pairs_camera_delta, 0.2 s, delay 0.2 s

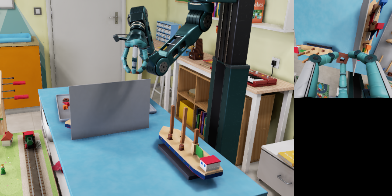R -53 -114 1287, -8 99 12, -2 -12 99, 30, tips 0 -22 152, 21 12 152, -21 12 152. Base. Camera 624, 3 -94 -34

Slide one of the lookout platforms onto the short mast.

position x=+67 y=+28 z=-75 rotation rx=+8.3 ry=-1.9 rz=-2.3 grip=-15 thumb thumb_x=+0 thumb_y=+9 thumb_z=-4 index index_x=-14 index_y=-7 index_z=-6 middle middle_x=+14 middle_y=-6 middle_z=-6 | base forward=+0 left=+0 turn_left=+0.0
